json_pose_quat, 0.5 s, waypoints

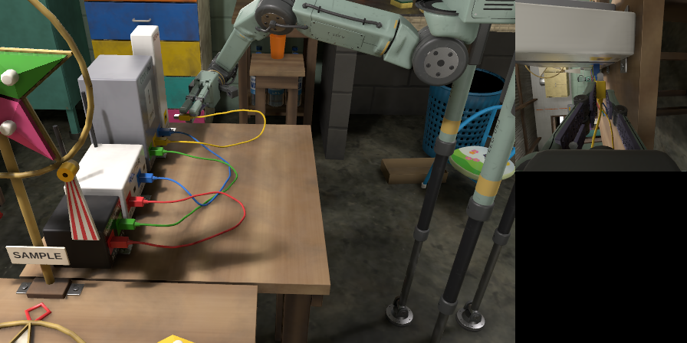R 791 -67 842, 24 96 -13, -1 -13 -99, 15. Base. Camera 579 1016 1387, 3 -83 -55, -100 -4 0
{"arm": {"position": [0.791, -0.067, 0.842], "rotation": [0.654, -0.746, 0.084, -0.088], "gripper": 0.015}, "base": [0.000, 0.000, 0.000]}

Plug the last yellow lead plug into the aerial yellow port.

{"arm": {"position": [0.809, -0.066, 0.842], "rotation": [0.638, -0.761, 0.085, -0.086], "gripper": 0.000}}
